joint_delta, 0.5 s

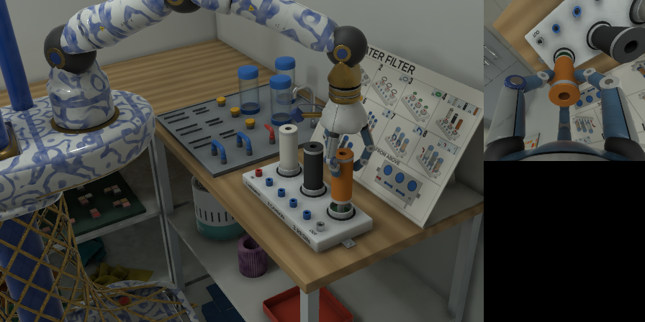R joints 50 57 2 56 -2 67 -77, 467 -459 150, 0 0 -100, 87 49 0, 35, tips 0 -25 146, 21 13 146, -23 14 146. Torso joints 584. Base. Camera -135 -1278 782, 36 77 -52, 89 -45 -6

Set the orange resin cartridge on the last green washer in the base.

R503522503507503472498486t500520491i476485486m526485486
